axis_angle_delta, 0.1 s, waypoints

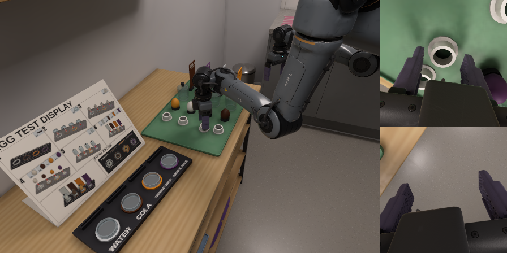R 523 -148 92, 0 0 -100, 0 -100 0, 94. L 418 320 44, 0 0 -100, 96 -27 0, 54. Base. Camera -299 709 680, 71 -32 -63, -44 -89 -4

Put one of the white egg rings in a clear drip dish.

right position: 0.0 0.0 0.0
left position: 0.0 0.0 -1.0; rotation: 0.68 -0.63 0.38 0.2; gripper: 3.1
base: 0.0 0.0 0.0
